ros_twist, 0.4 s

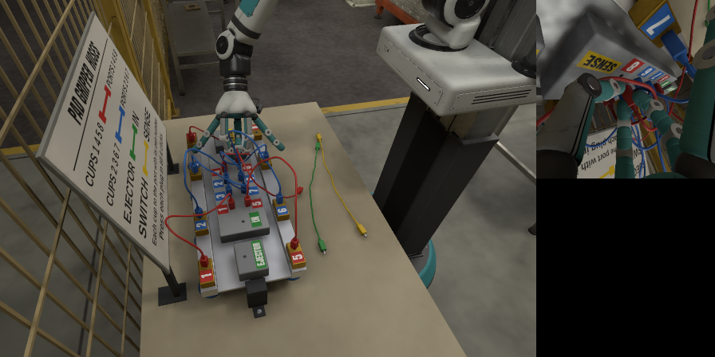R 609 116 129, 11 63 -77, 13 75 64, 15, tips 0 -14 146, 111 -36 131, 11 11 147, -11 11 147, -110 -35 132. Base. Camera 675 710 668, -16 -67 -73, -97 22 1

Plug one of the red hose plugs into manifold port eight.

twist: {linear: {x: 0.001, y: 0.005, z: -0.015}, angular: {x: 0.06, y: -0.02, z: 0.00}}
gripper: {position: 0.023}
thumb: {thumb_x: 0.000, thumb_y: 0.000, thumb_z: 0.000}
index: {index_x: 0.000, index_y: 0.000, index_z: 0.000}
middle: {middle_x: -0.003, middle_y: -0.003, middle_z: 0.000}
ring: {ring_x: 0.000, ring_y: 0.000, ring_z: 0.000}
little: {little_x: 0.000, little_y: 0.000, little_z: 0.000}
cmd_vel: {linear: {x: 0.000, y: 0.000}, angular: {z: 0.000}}
